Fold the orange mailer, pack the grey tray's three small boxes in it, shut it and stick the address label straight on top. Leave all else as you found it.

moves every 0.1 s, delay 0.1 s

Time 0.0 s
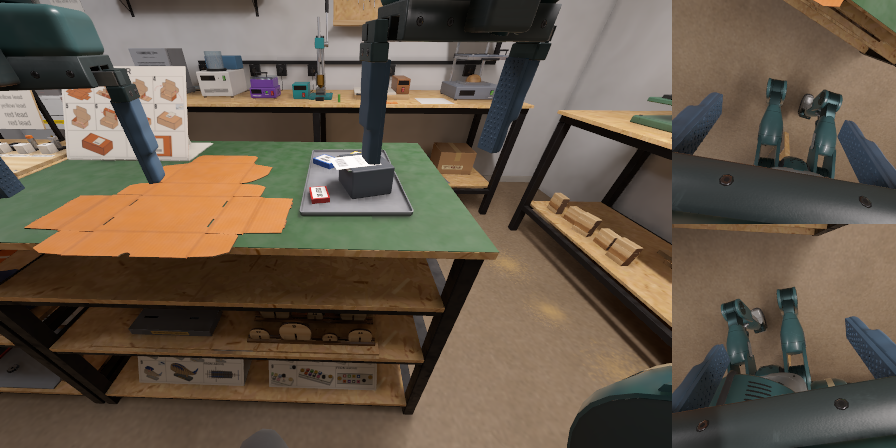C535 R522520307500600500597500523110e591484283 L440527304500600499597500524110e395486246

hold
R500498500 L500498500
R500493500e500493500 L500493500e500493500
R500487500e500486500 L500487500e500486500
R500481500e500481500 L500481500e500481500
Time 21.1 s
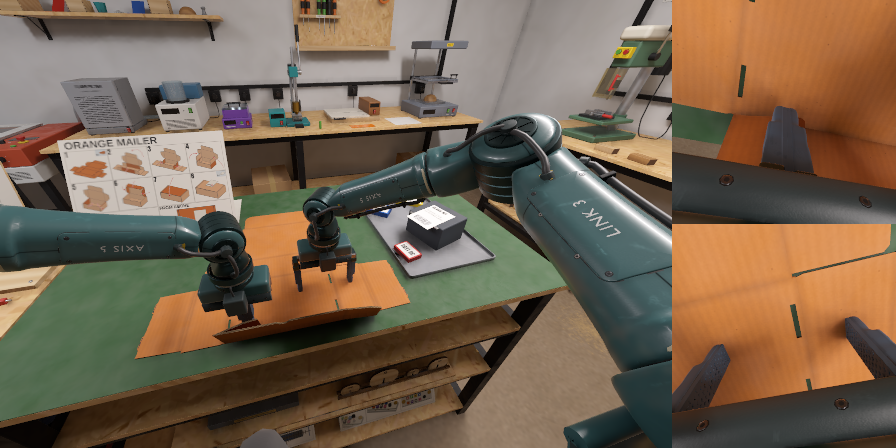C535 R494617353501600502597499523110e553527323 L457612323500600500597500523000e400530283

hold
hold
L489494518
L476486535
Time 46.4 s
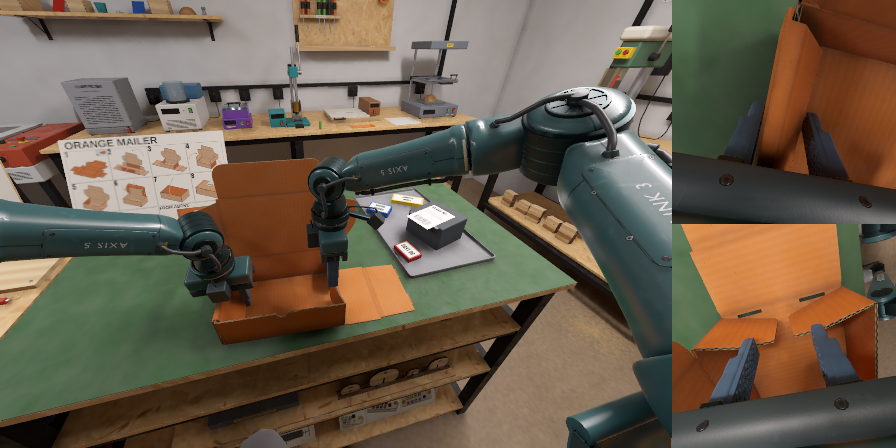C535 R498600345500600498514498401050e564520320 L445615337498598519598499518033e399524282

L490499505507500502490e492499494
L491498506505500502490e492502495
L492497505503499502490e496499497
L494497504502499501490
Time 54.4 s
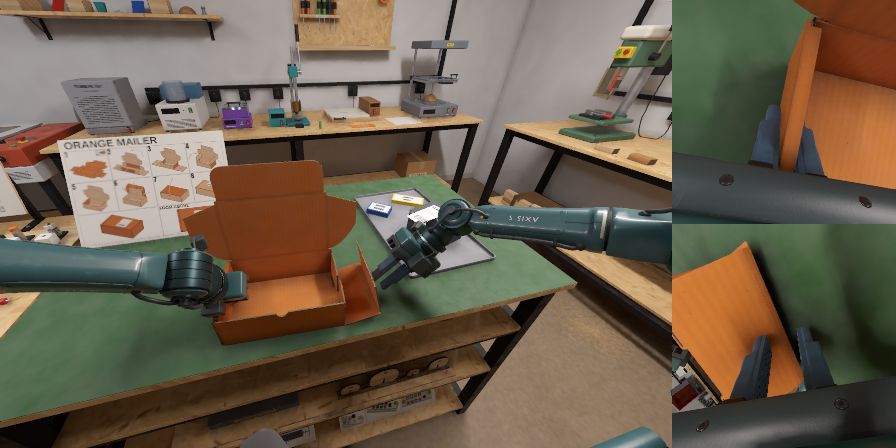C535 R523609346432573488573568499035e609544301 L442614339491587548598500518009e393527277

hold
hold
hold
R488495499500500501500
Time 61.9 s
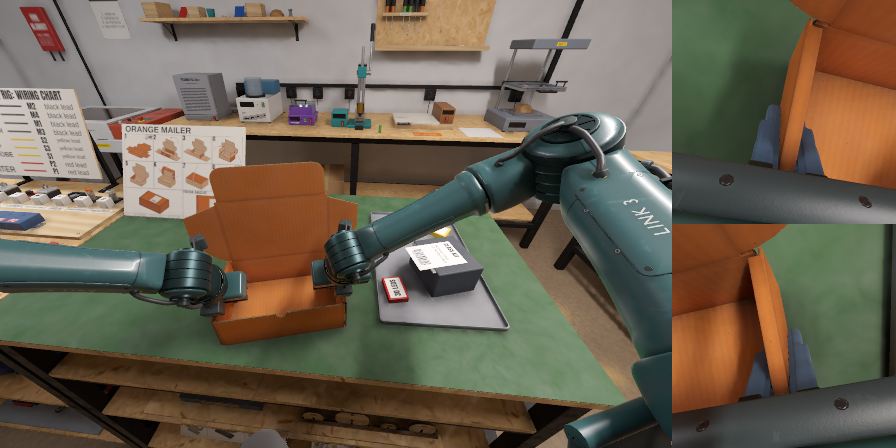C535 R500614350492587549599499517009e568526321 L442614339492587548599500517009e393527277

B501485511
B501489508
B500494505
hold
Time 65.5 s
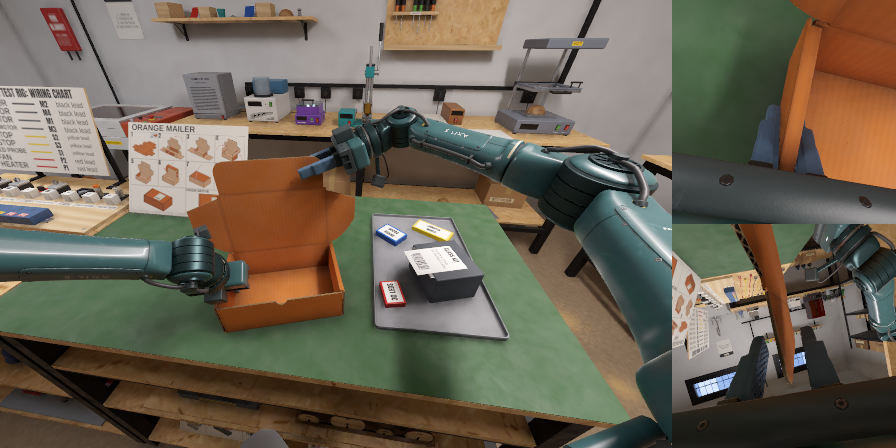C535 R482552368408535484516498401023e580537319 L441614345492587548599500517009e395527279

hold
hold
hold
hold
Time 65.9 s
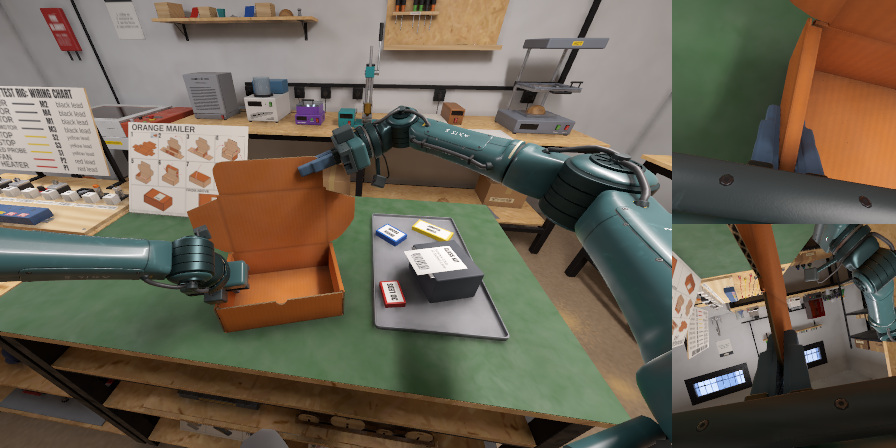C535 R482552368408535484516498401002e580537319 L441614345492587548599500517009e395527279

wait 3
R500502497512500502500
R501504493524500504500e523502490
R501505490529501505500
R501506493529501504500
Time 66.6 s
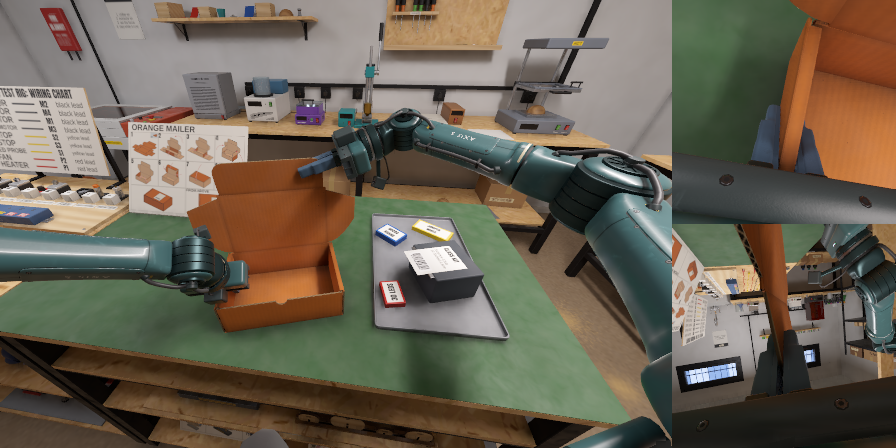C535 R482552366406534492516521403002e587538316 L441614345492587548599500517009e395528279

R499508502528501504500
R498510512526501504500
R497511517525501504500
R497512518524501504500
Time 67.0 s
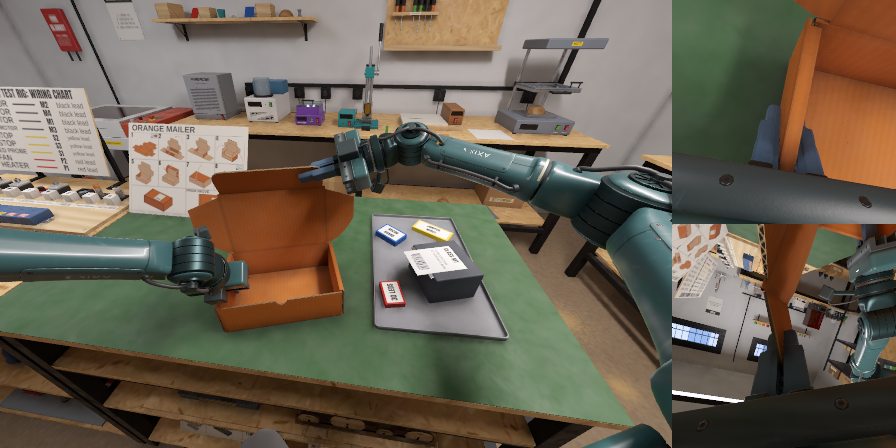C535 R482554367404529504514557419002e590544315 L441614345492587548599500517009e395528279

R497514518522501503500
R497515517521501503500
R497517517520501503500
R498517516520501503500 L500504500
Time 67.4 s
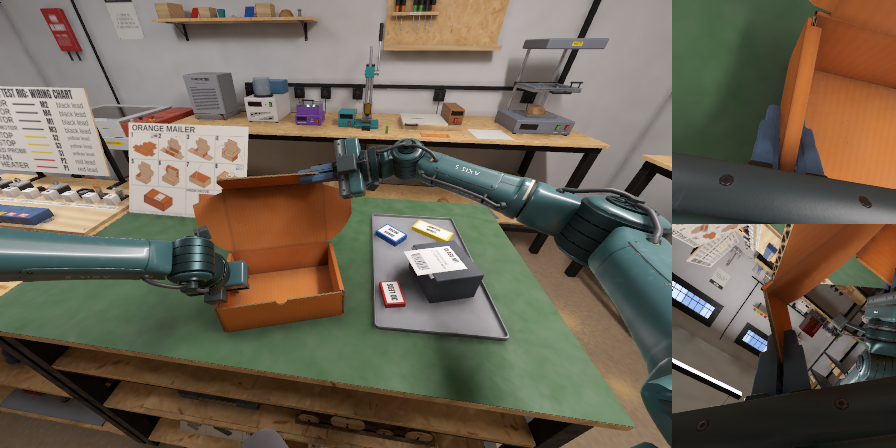C535 R481558373403521512510581443002e588553315 L441614345492587548599500517009e395528279

R499515511520501503500e497520497
R500513506521501503500
R500512503523501504500
R500512503521502504500
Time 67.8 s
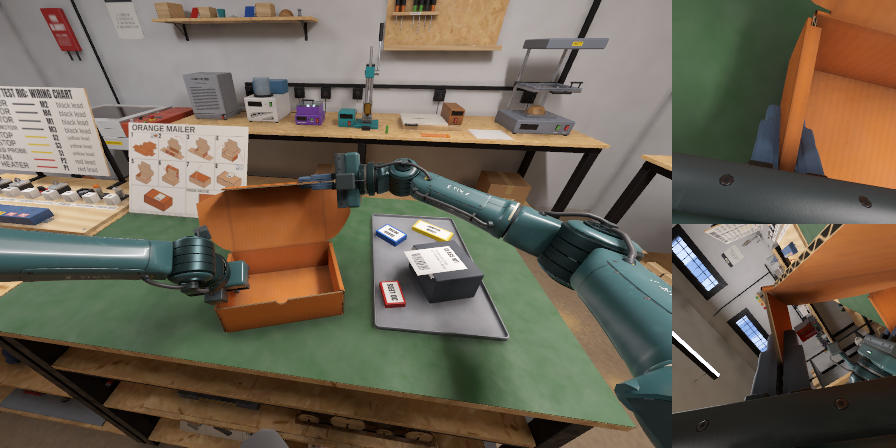C535 R480563376402511516506595471002e586563313 L441614345492587548599500517009e395528279

R501508503513502502500
R501504501503502500500
R502496494492502498500
R503491488485501497532
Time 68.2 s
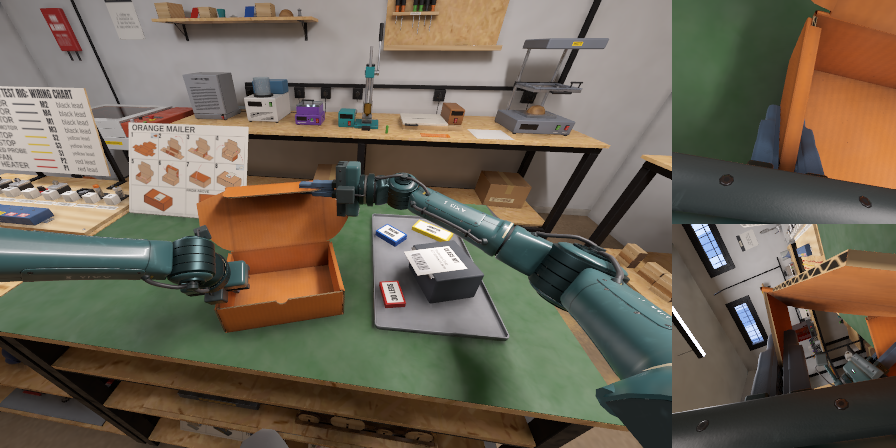C535 R480564375402506517503599485002e587565312 L441614345492587548599500517009e395528279

R502493491488501498500
R501498498495501499500
R500501501
hold
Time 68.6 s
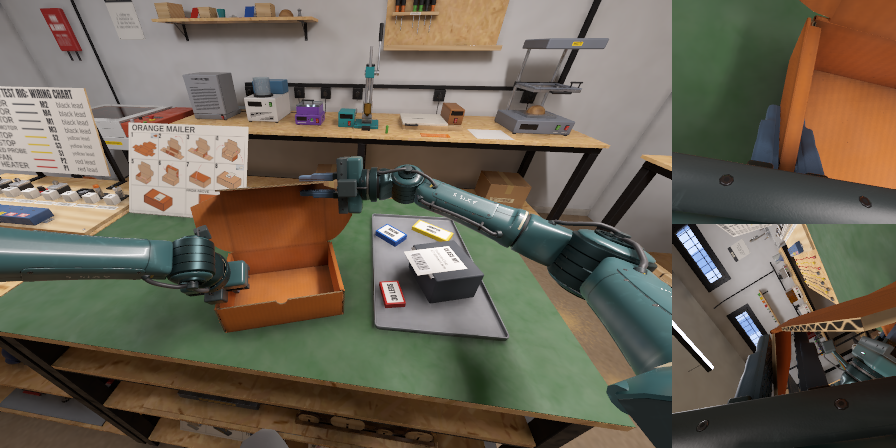C535 R481562372402511517506596472029e590561312 L441614345492587548599500517009e395528279

hold
R502500500499500500516
R514498498497500500500
R527495497496500499500
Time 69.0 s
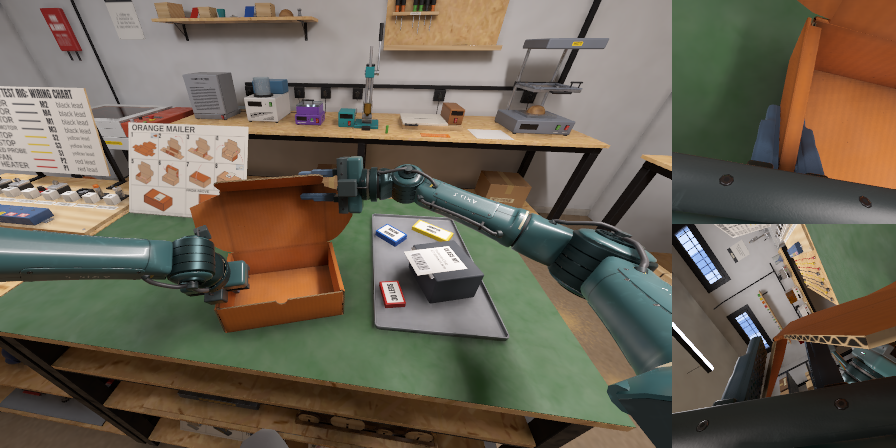C535 R482562372402511517506595470045e592561311 L441614345492588548599500517009e395528279

R534494496495500499500
R532494495495500499500
R520497497496499499500
hold
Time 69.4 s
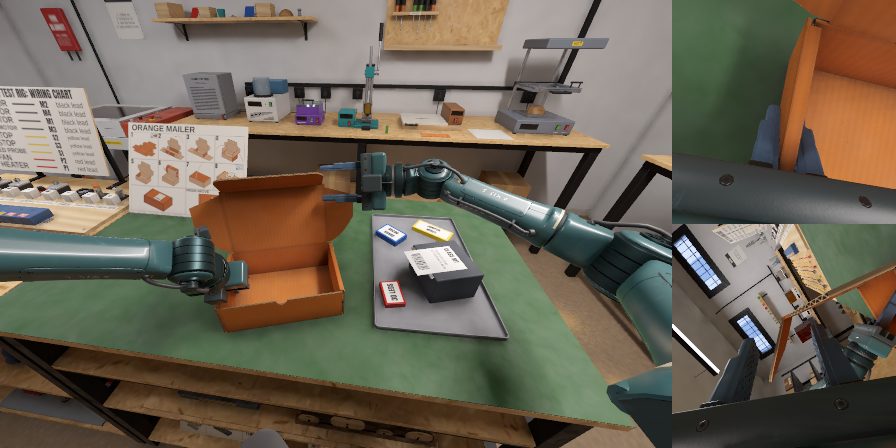C535 R496559370402514517507593464050e600558306 L441614345492588548599500517009e395528279

R500500501500500500500
hold
hold
R519501492e516495488 L499502501
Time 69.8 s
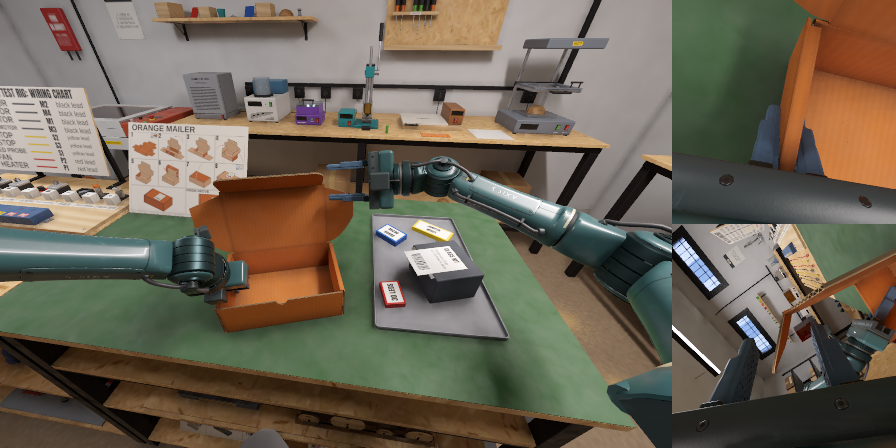C535 R496559370402514516507593463050e601558306 L441614345492588548599500517009e395528279

R538503484497500497539 L499501501501500500511
R545511478488502487500
R541520475477505476500 L500499500
R533524477472509469500 L501491495
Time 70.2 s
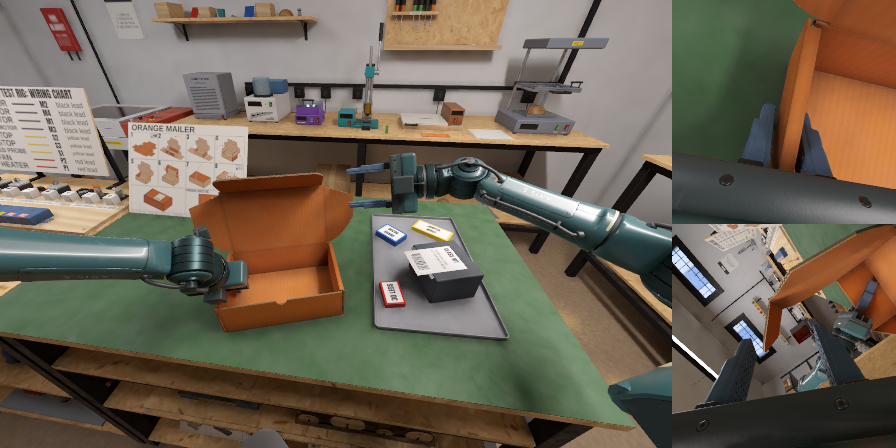C535 R511562362405528516518586452064e613548295 L440614345492587548599500517020e394527278

R525526480472512467500 L502479489500500500530
R521527481474516466500 L501463486493499499500
R521528482475519465500 L501452486484498497500
R521528482478522464500 L497448488481488489500
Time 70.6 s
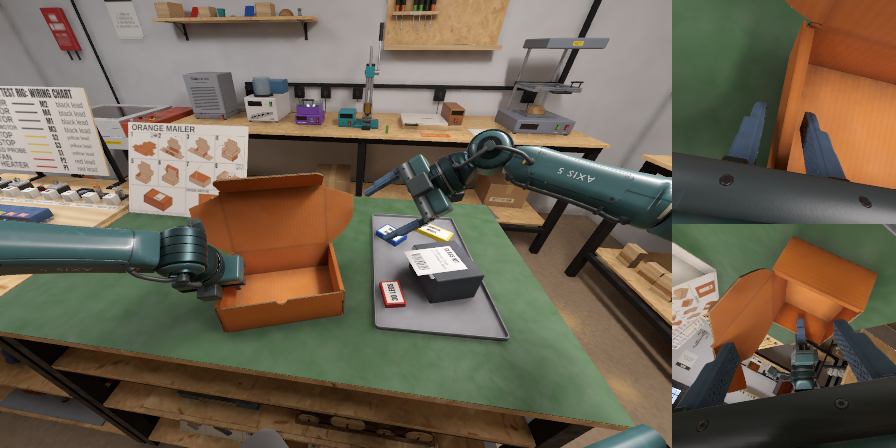C535 R521572354429569513536551422089e614540295 L441605341492589545598500517038e393522275

R520528481480524463500 L492451491482476482500
R519531481484525463500 L487461496485466479500
R519536482488524465500 L484472501488460479500e491498489
R513541487493517475500 L483479504489457480500e492499490
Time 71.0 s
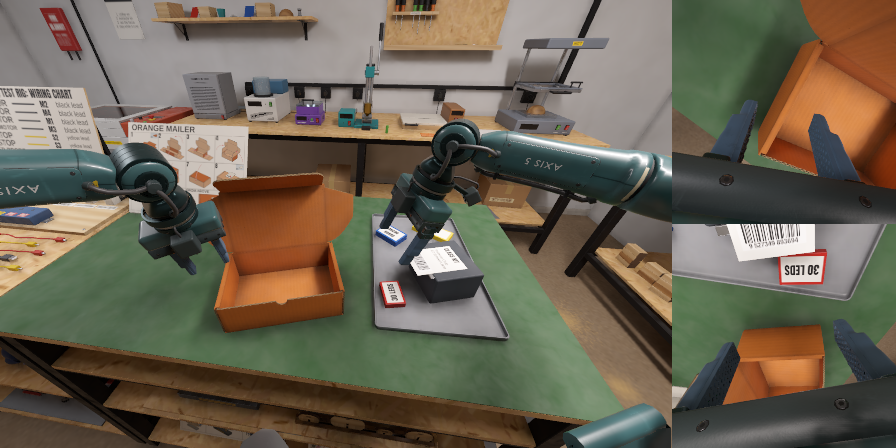C535 R532586345485599503516506401089e603533306 L437583338506598518582484555050e389515268

R505540494498507489500 L483482504489457482500e493500492
R502527498499502497500 L483483504487457483500e495501495
L483482505485457484500
R500501500500500500500 L482483506483458485500
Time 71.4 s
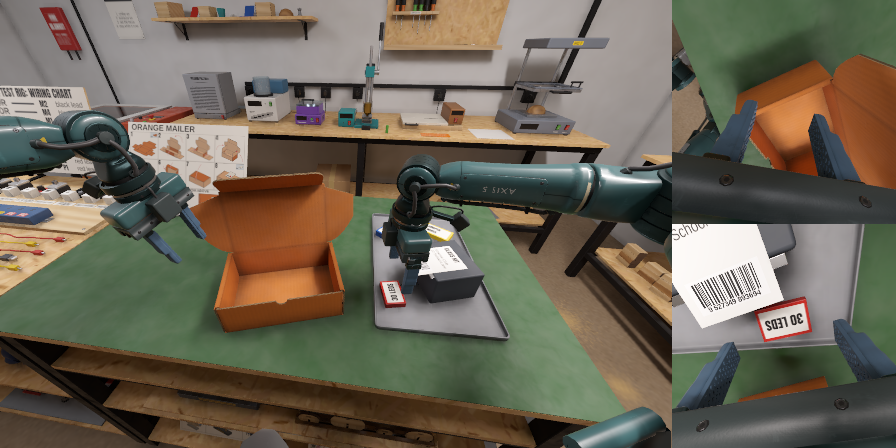C535 R534599343501600500505500400089e599536308 L430575339524597510526484595050e386515266

L482483509482459486500
L485483519483464488500
L488484531485471491500
L492488535489481494500
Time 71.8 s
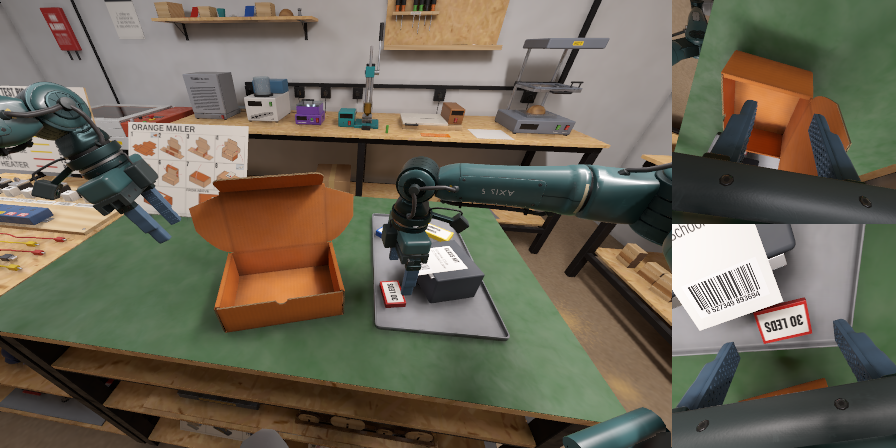C535 R534599343501600500505500400089e600536308 L423567346539592503469510594050e392517273

L496493532
L499496529500498500500
L500498521
L500500510
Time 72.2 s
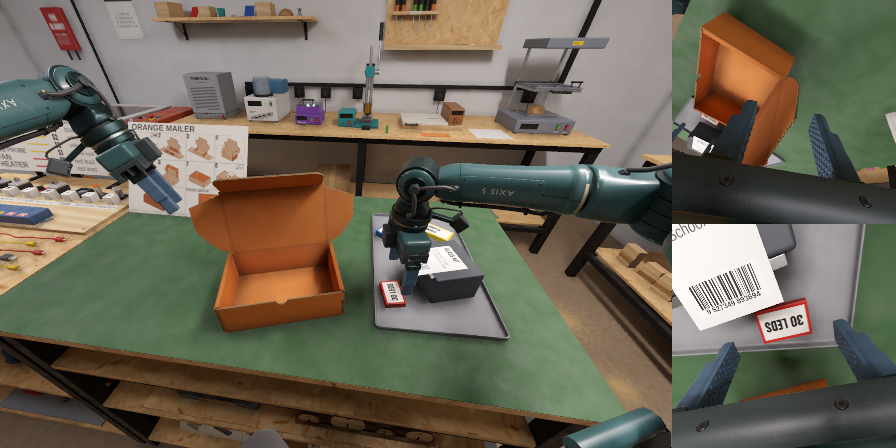C535 R534599343501600500505500400089e600536308 L421564359542591501458518589050e406522285

hold
L499500500500500500500
hold
hold
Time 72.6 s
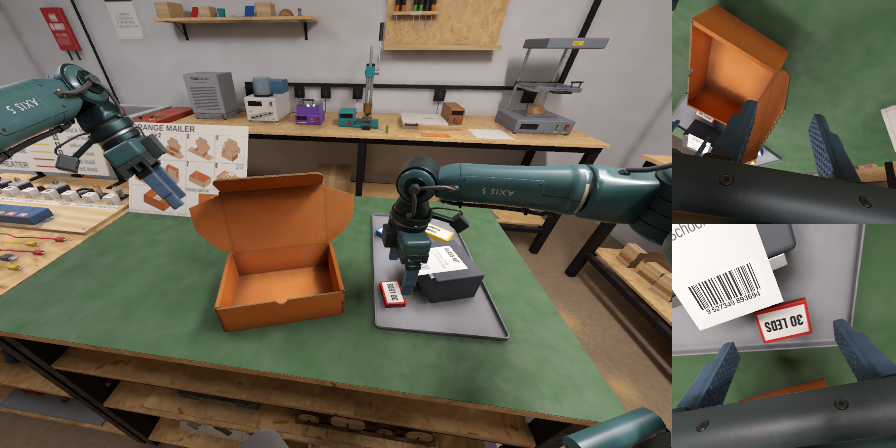C535 R534599343501600500505500400089e600536308 L421564361542591501458518589050e408523286

hold
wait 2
R500500499 L500499499
hold
R500499500
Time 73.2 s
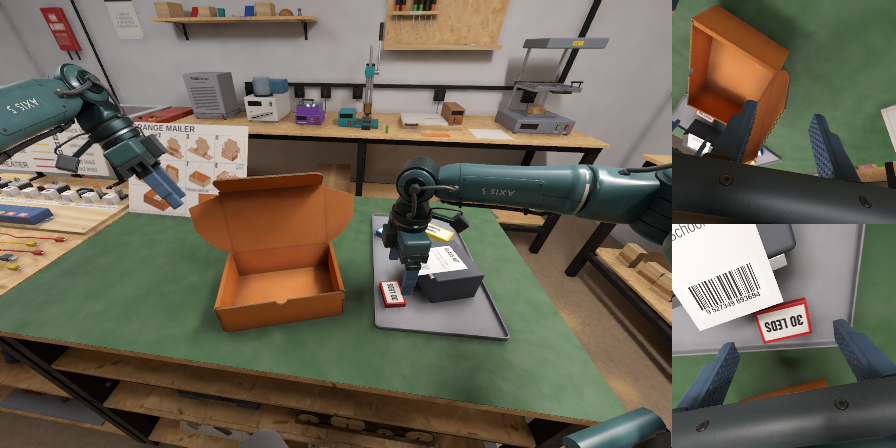C535 R534599343501600500505500400089e600536308 L421564360542591501458518589050e407522285

hold
hold
R499518502
R497536504e494509505
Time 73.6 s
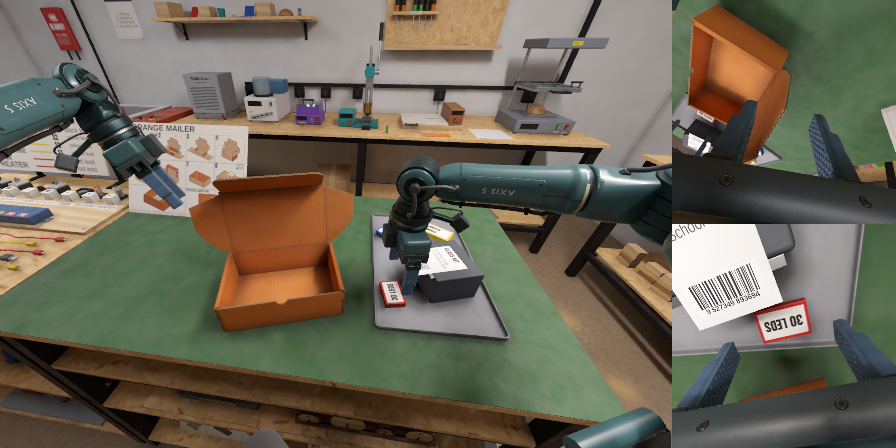C535 R534599343501600500505500400089e599537309 L421564360542591501458518589050e407522286

R498541503500499500500
R499533502
R500519500
hold
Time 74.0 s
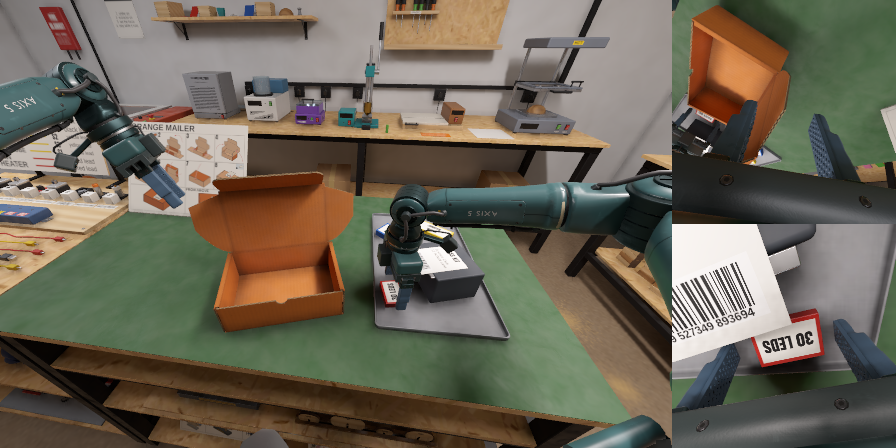C535 R533615344502600500506499400089e597541310 L421564360542591501458518589050e407522285

hold
R500499500500500500462
hold
R500500500
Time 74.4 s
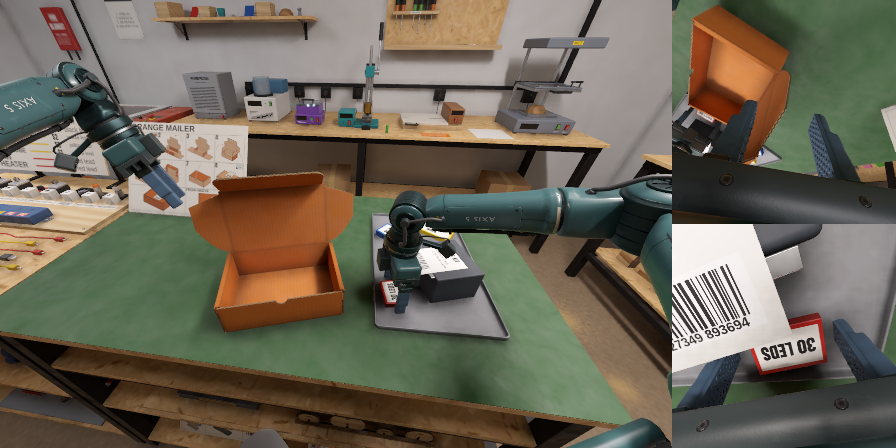C535 R534615344501600500506500400080e597541310 L421564360542591501458518589050e407522286

hold
hold
hold
hold
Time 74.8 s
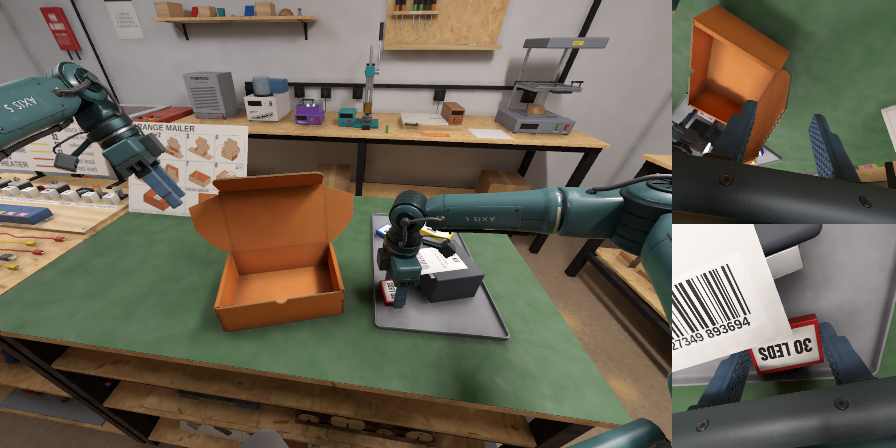C535 R534615344501600500506500400063e597541310 L421564360542591501458518589050e407522286

hold
R500479500
R500457500
R499440500
R494439499500500500500
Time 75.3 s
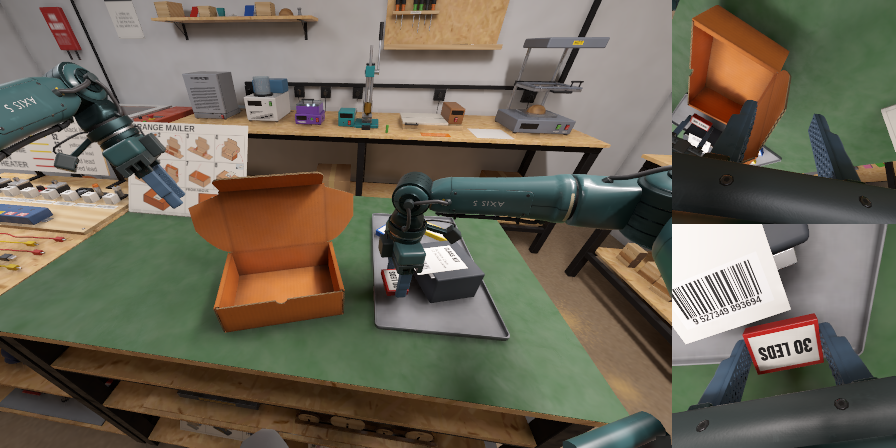C535 R533599344501600500506500400063e599535309 L421564360542591501458518589050e407522286

R473454498500499500500
R450474498500498500500e461483521
R437491497500498499500e448488525
R433500497500497500500e442494523
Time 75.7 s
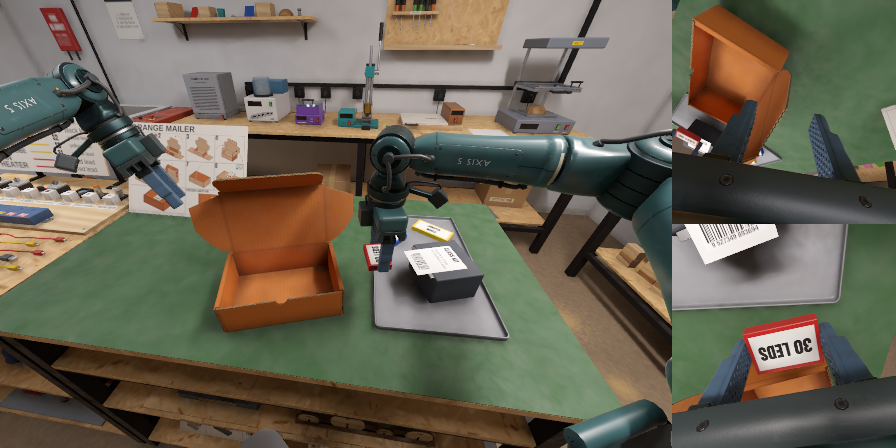C535 R515586343502600500508500400063e584528316 L421564360542591501458518589050e407522285

R432504496500497500500
R430504497500497501500
R431504497501497501500
R432504497501497501500
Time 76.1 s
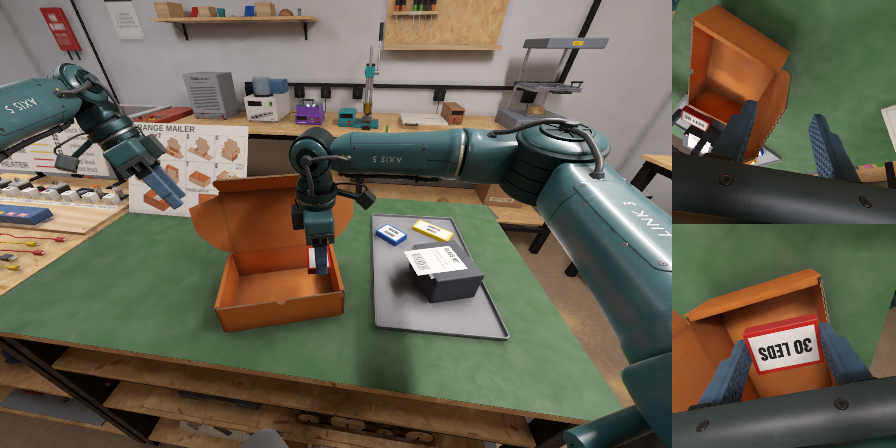C535 R489588342502600500512500401063e564528322 L421564360542591501458518589050e407522285

R431504497
R435505497500498501500
R450513497
R468519499501498501500
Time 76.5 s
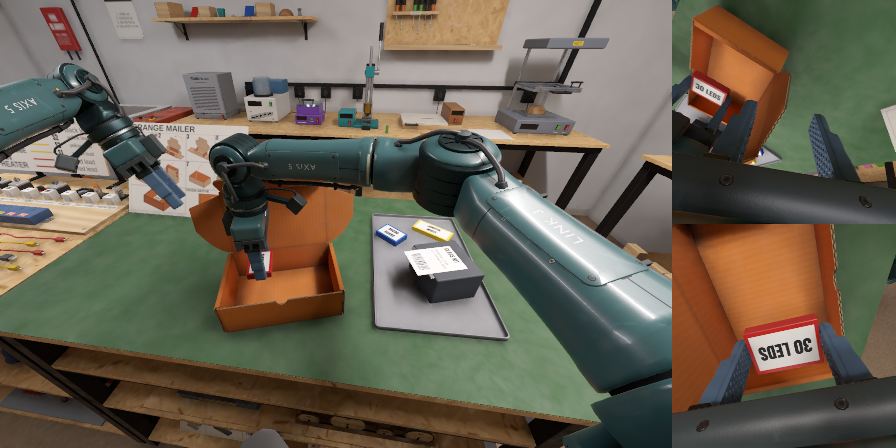C535 R459591341502600500515500401063e531532320 L421564360542591501458518589050e407522286

R485514501
R495505501
hold
hold
R501516501
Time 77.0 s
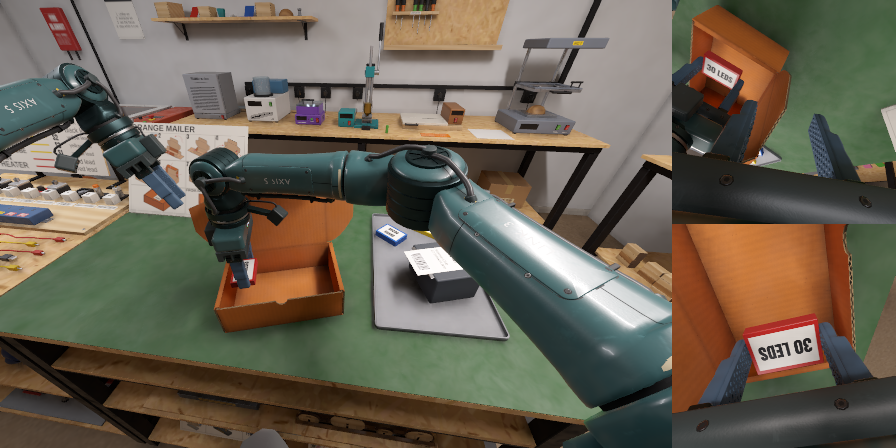C535 R455594341501600501517501401063e526534318 L421564360542591501458518589050e407522286

R501531501
R500539501
R500538500
R500533500
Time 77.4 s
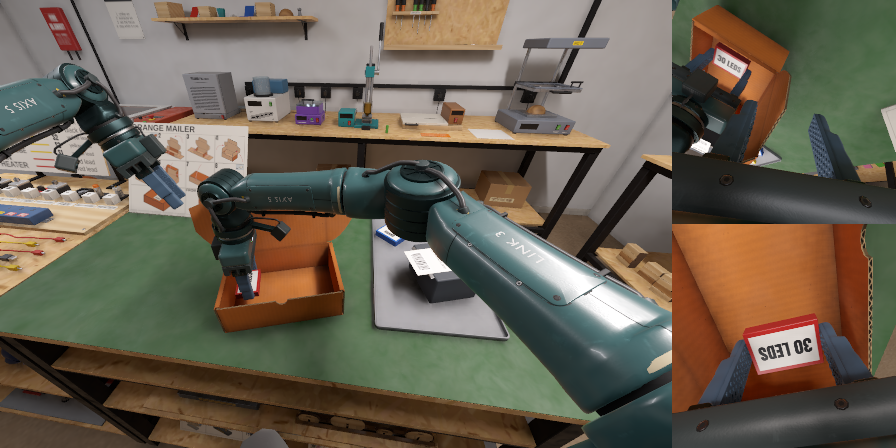C535 R455607341501600501516500401063e526542318 L421564360542591501458518589050e407522285

R500525500500500500511
R500513500
R500504500
hold
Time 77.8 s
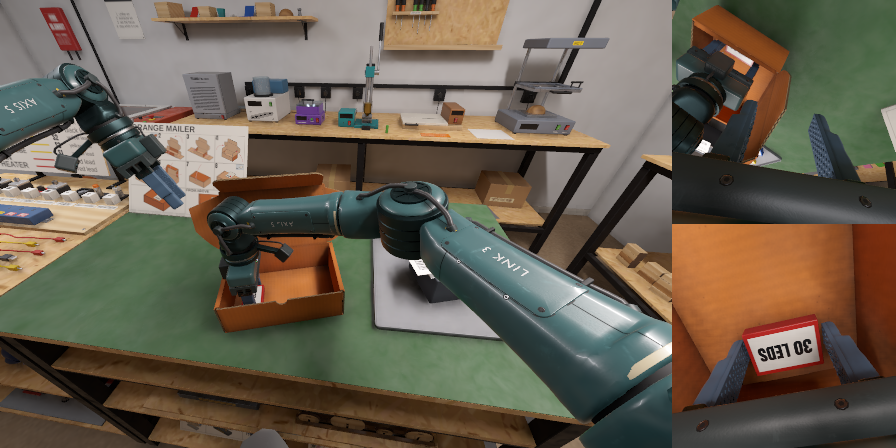C535 R455616341501600501517500401074e525546318 L421564360542591501458518589050e407522285

R500500500
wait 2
R500489500
R500476500
R500463500
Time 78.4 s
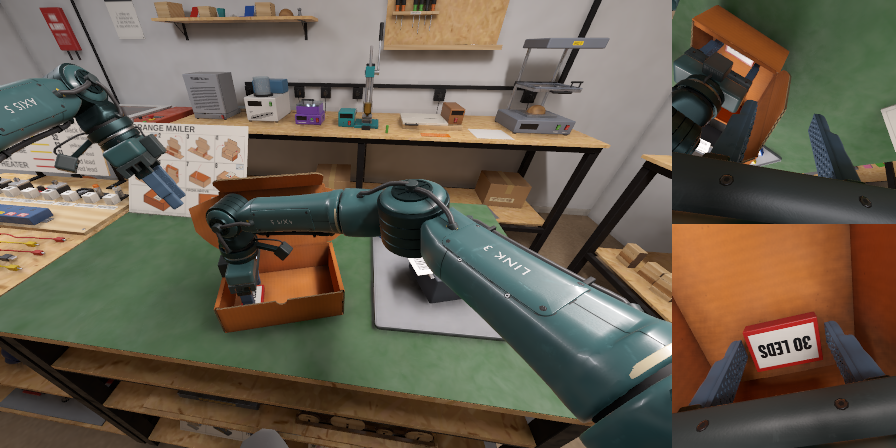C535 R455611341501600501517501401074e525543318 L421564360542591501458518589050e407522285

R502455500500501500500
R513449500500506500500
R527453499500513500500
R547469499501522501500e551475510
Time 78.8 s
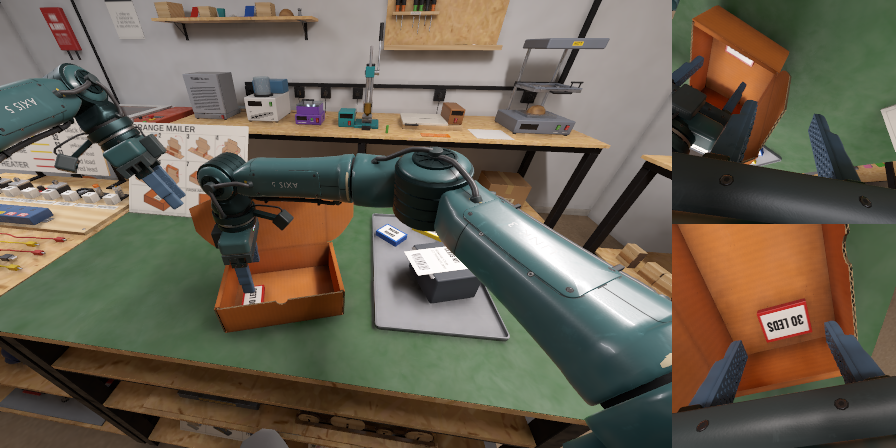C535 R461591341501600501507501400074e533532320 L421564360542591501458518589050e407522286

R562490499500529501500
R569500500500532501500
R570501499500533501500
R571501498500534501500
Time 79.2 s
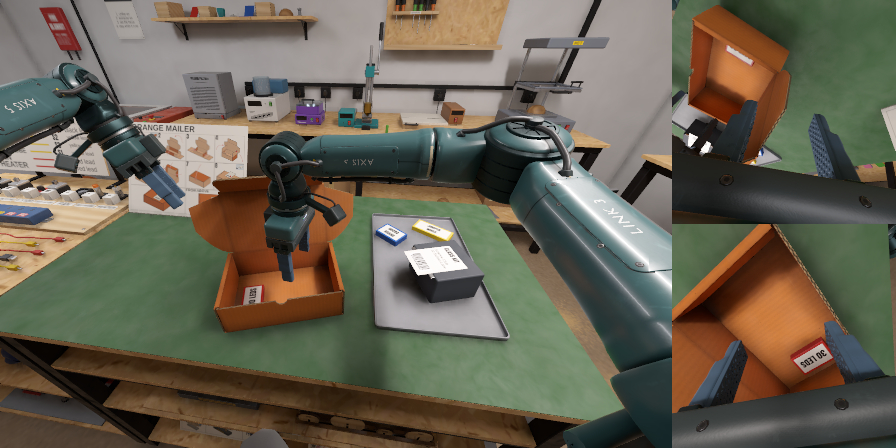C535 R488588340499600503463502407074e562527322 L421564360542591501458518589050e407522285

R571501499499534501500
R571501499499533501500
R571502499499533501500e564500472
R571501498500534501500
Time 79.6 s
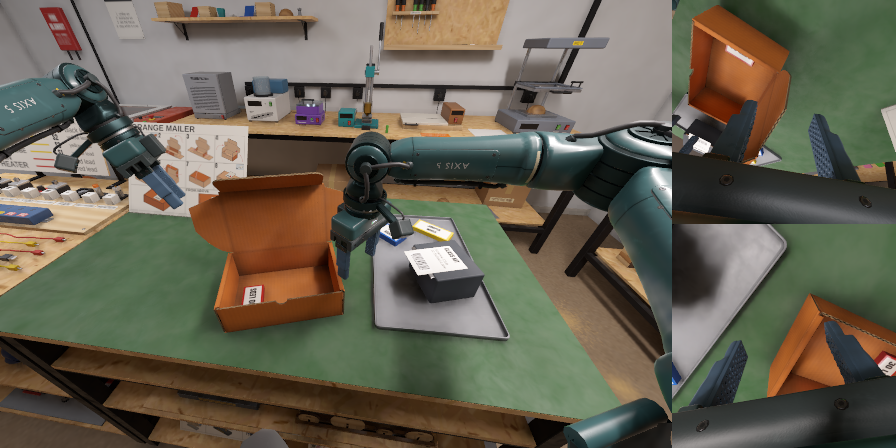C535 R519588339498600504423501436074e591528313 L421564360542591501458518589050e407522285

R568501500499534501497
R555501509499539502500
R538501518499544502500
R520501527499546502500
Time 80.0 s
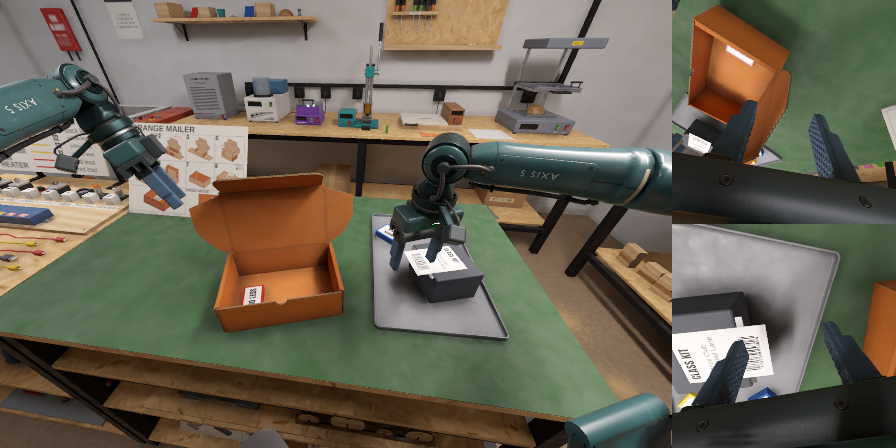C535 R542588343497600505401497488071e607531301 L421564360542591501458518589050e407522286

R507500532499546503500e493497506
R501500535499546504500e488495510
R500499534499546504500
R500499534499546504500
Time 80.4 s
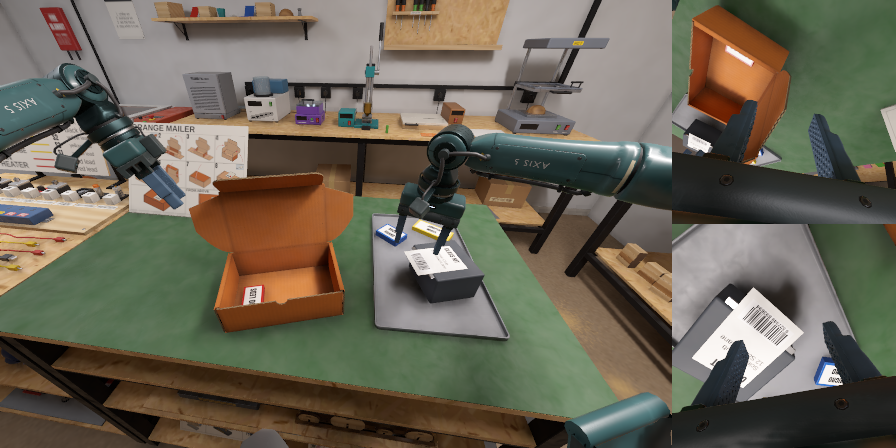C535 R544588357495600506417492555071e603530304 L421564360542591501458518589050e407522285

R500499534499545504500
R500499535498546504500
R500499534498546504500
R500500534498546505500
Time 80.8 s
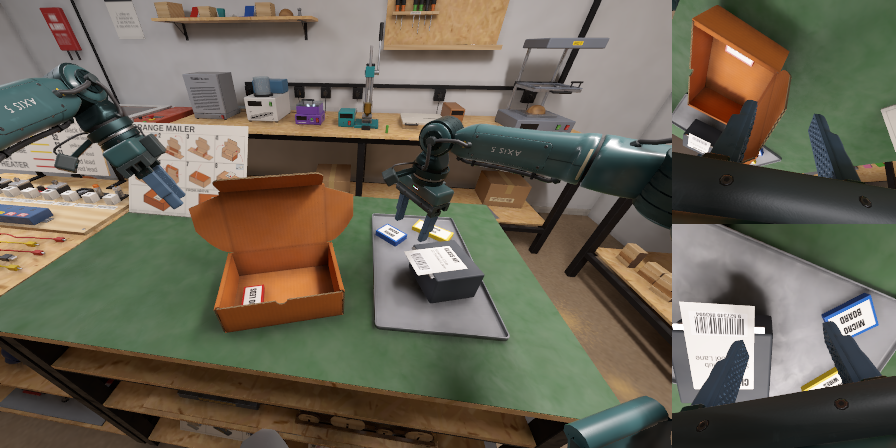C535 R544587372494600508471491595071e596530310 L421564360542591501458518589050e407522285

R500500534498546505500
R500499534498546505500e477498512
R499499531498542505500e476499512
R500499520499526503500e485499506
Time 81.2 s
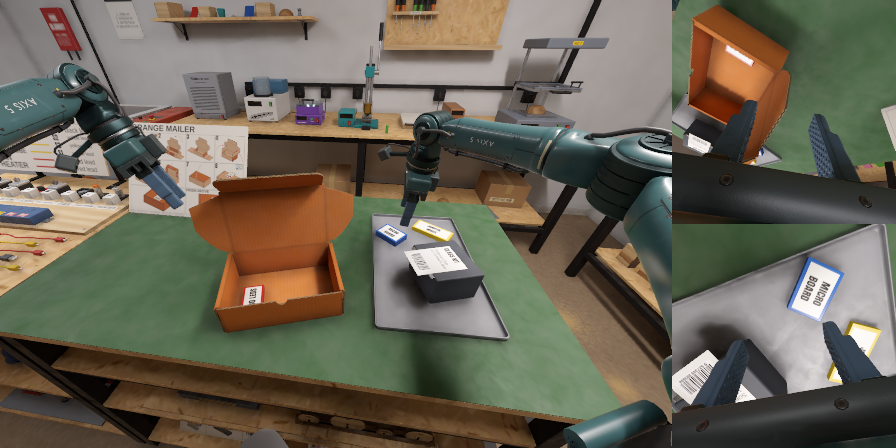C535 R544587386492599509537494593071e586530316 L421564360542591501458518589050e407522285

hold
R501499501501501500500
hold
R500501502500503500500
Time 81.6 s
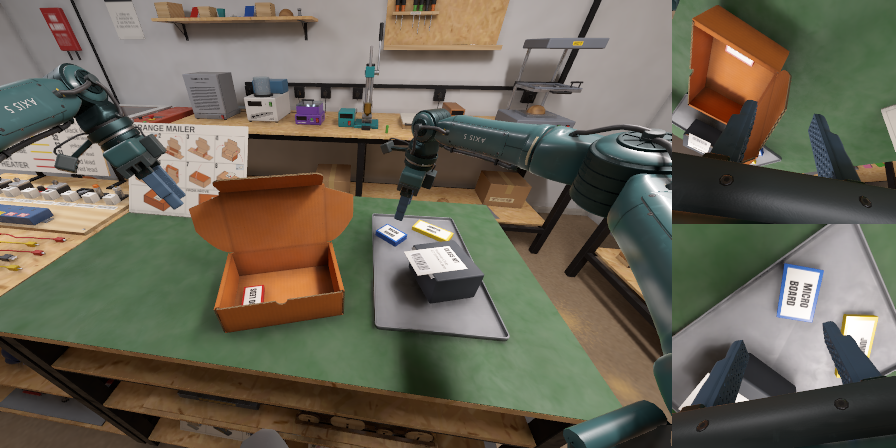C535 R544587388492599510545494589071e584530316 L421564360542591501458518589050e407522286

R500506514499519503500
R500513525498533505500
R499526521498527504500
R499534510499513501500
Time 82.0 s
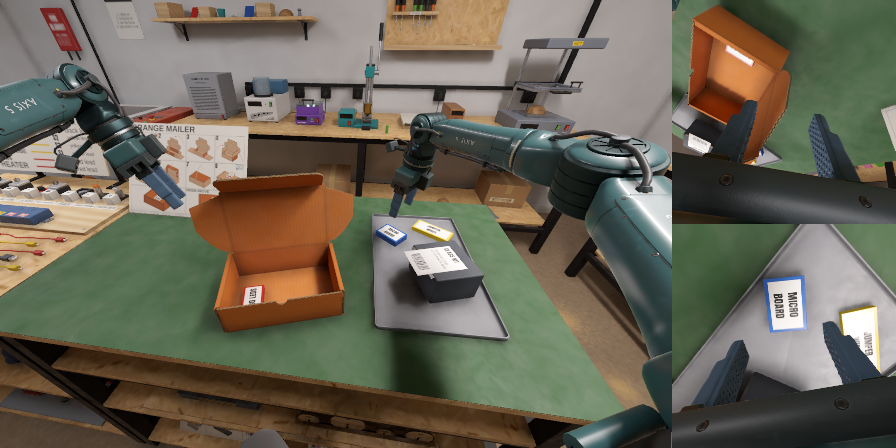C535 R545593395491599511572499569071e577534319 L421564360542591501458518589050e407522285

R500524502
R500508500
R500501500
hold
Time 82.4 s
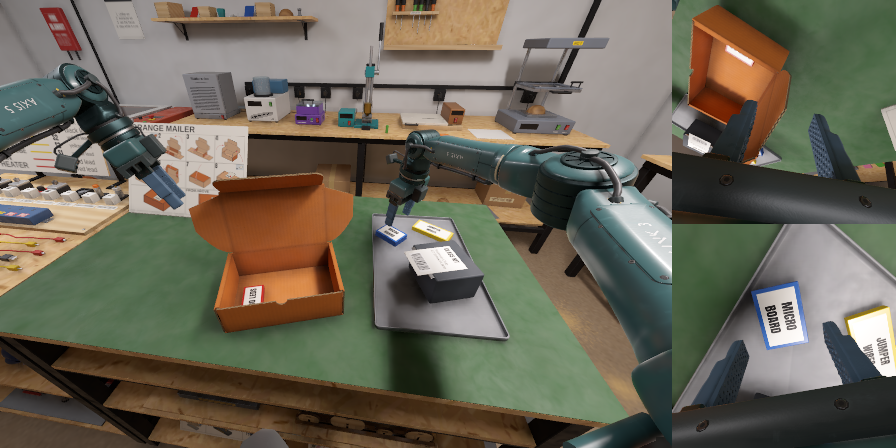C535 R545599396491599511574499567071e576537320 L421564360542591501458518589050e407522286

R500503499500500500508
R502517495500501500500
R504533492
R503539495500501500500
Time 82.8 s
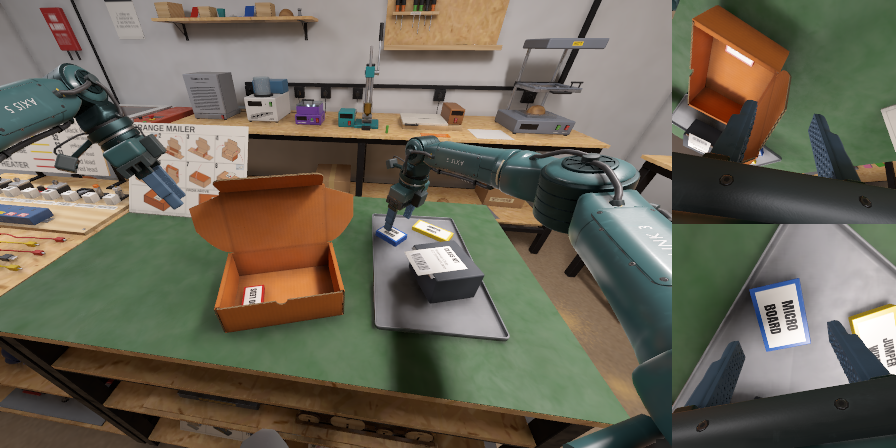C535 R545604395492599511575499566079e577538320 L421564360542591501458518589050e407522286

R499533500
R498518501
R499506500
hold
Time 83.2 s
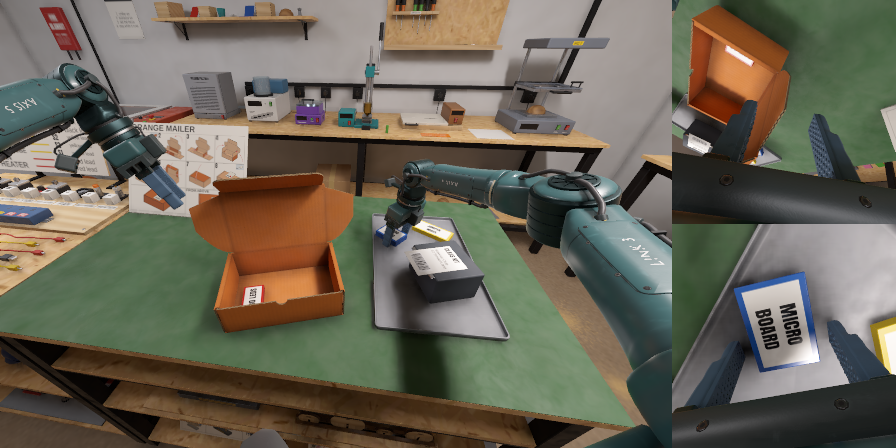C535 R545616394492599512575499566079e577544320 L421564360542591501458518589050e407522285

R500500500500500500462
hold
hold
hold
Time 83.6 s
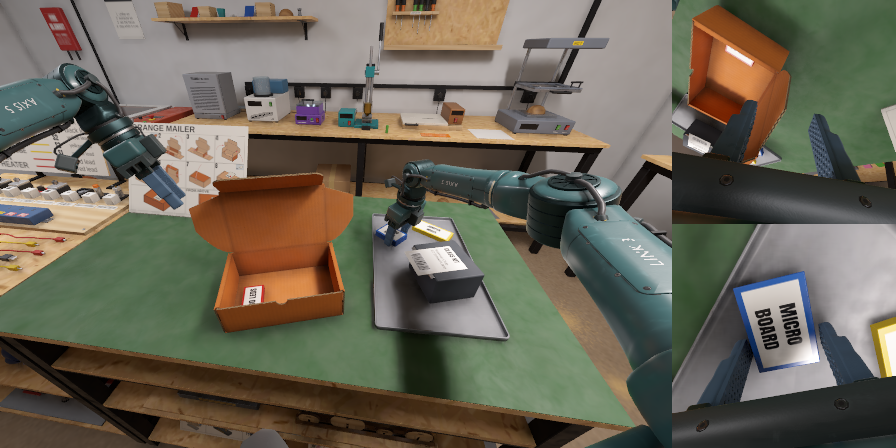C535 R545616394492599512575499566055e577544320 L421564360542591501458518589050e407522285

hold
hold
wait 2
R500481500
R500461500
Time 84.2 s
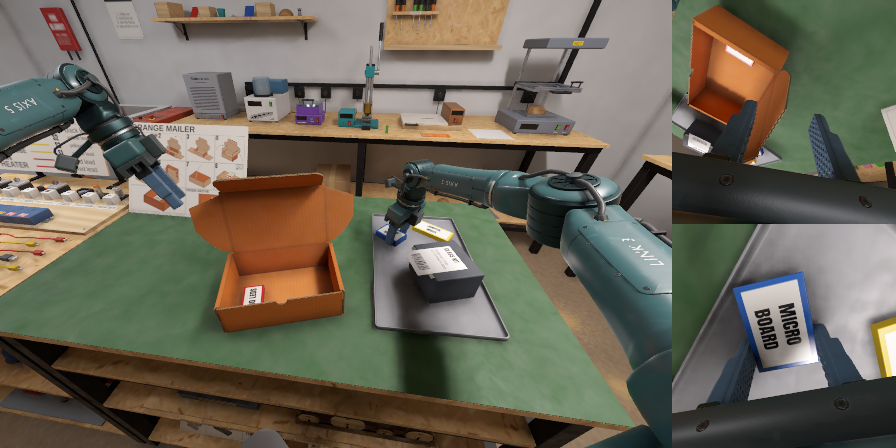C535 R545616394492599511575499566053e577544320 L421564360542591501458518589050e407522285

R500445500
R499442497500499500500
R493451483499493500500
R487465465499486500500
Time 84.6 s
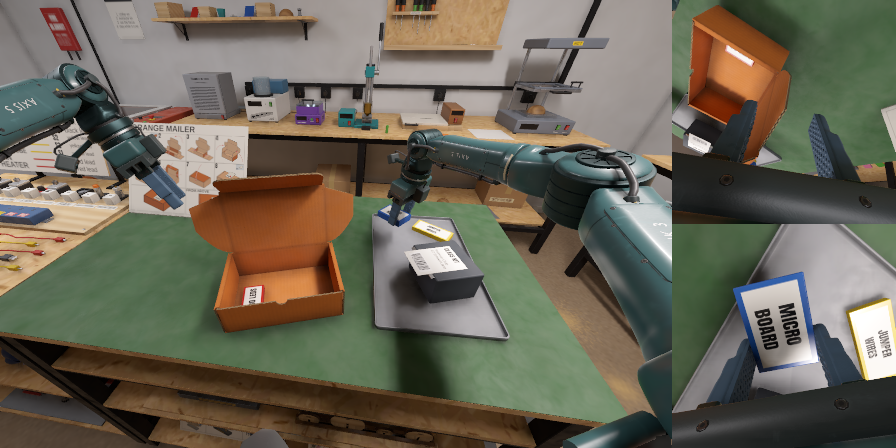C535 R544592393491599512574498567053e582532318 L421564360542591501458518589050e407522285

R482484452499481499500
R479498444499478499500e527492485
R477505441499477499500e522495487
R476505441498476500500e517497489
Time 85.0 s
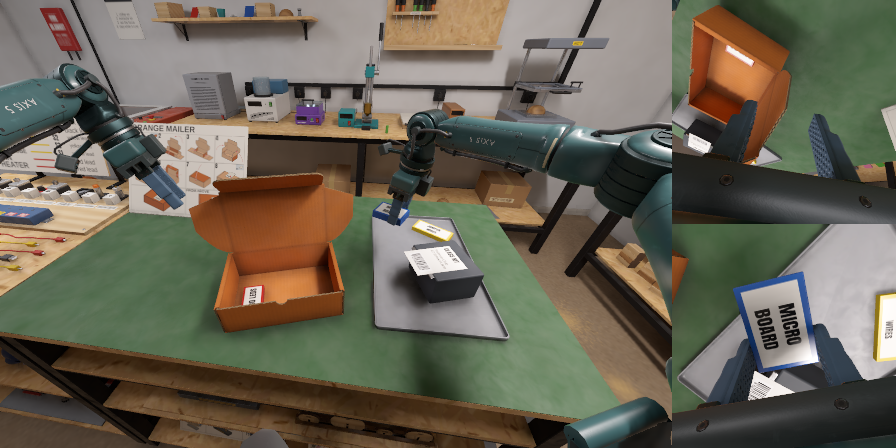C535 R536586372490599509552498585053e593528311 L421564360542591501458518589050e407522286

R473505442498475500500
R468505447499475501500
R455504463499476501500
R443504481499478501500
